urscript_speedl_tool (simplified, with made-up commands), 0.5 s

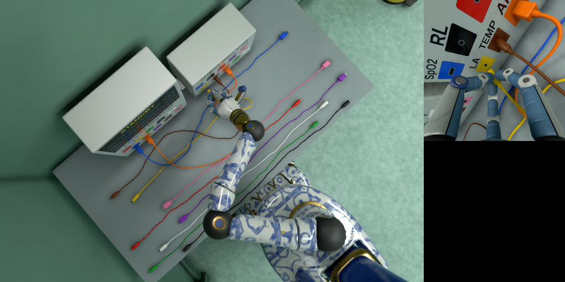R 1 1215 269, -55 57 62, 37 82 -43, 7, tips 0 -9 144, 12 2 145, -12 3 145. Base. Camera 1274, 0 100 8, 100 0 0

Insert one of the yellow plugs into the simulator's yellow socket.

speedl(in_tool([0.000, -0.015, 0.019, 0.00, 0.00, 0.00]), a=5)
rq_move(255)
set_thumb([0.000, 0.000, 0.000])
set_index([0.000, 0.000, 0.000])
set_middle([0.000, 0.000, 0.000])
set_base([0.000, 0.000, 0.000])
